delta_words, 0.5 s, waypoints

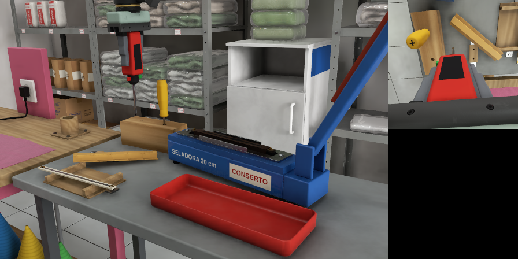R -164 114 1004, 0 100 0, -55 0 -84, 42. Base. Camera 1169, -1 29 96, 100 3 0

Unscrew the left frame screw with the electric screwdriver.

R right 110 up 2 near 56 cw 8 close 10 B500500500
